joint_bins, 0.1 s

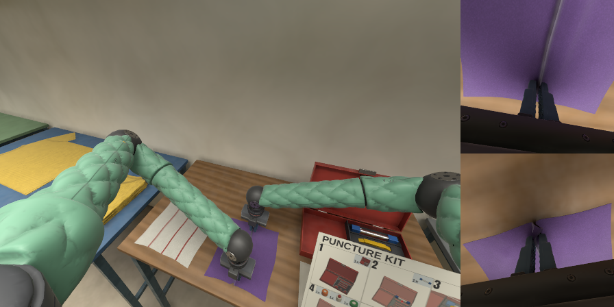R joints 81 15 -114 100 75 -66 -87, 631 105 14, 0 0 -100, -5 -100 0, 8. L joints 80 39 -124 133 54 -68 -80, 423 113 13, 0 0 -100, -6 -100 0, 6. Torso joints 799. Base. Camera 139 32 758, 77 29 -56, 35 -94 0

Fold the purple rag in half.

128 128 128 128 128 128 128 18 128 128 128 128 128 128 128 17 128 128 128 128
